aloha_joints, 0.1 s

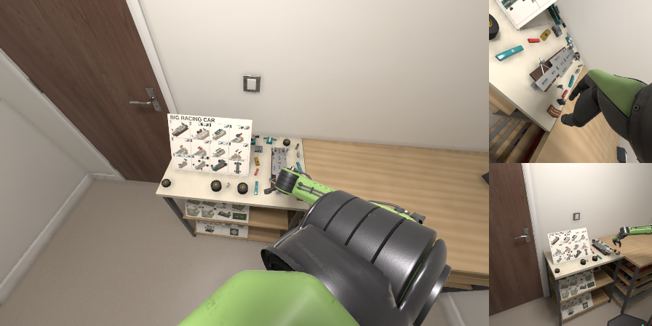R joints -25 45 115 -86 53, 289 -457 138, -34 -28 -90, 75 -66 -8, 22, tips 15 21 125, 15 73 125, 6 44 74, -10 40 66. Torso joints 870. Base. Head -38 52. Camera 109 -47 818, 49 -38 -79, -61 -79 0
[-0.433, 0.785, 2.003, -1.499, 0.929, 0.23, 0.015, 0.021, 0.125, 0.015, 0.073, 0.125, 0.006, 0.044, 0.074, -0.010, 0.040, 0.066, 0.870, 0.000, 0.000, 0.000, -0.662, 0.909]

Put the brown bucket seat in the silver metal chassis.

[-0.516, 0.887, 1.948, -1.432, 1.048, 0.23, 0.015, 0.021, 0.125, 0.014, 0.073, 0.126, 0.006, 0.044, 0.074, -0.010, 0.040, 0.066, 0.870, 0.000, 0.000, 0.000, -0.662, 0.909]
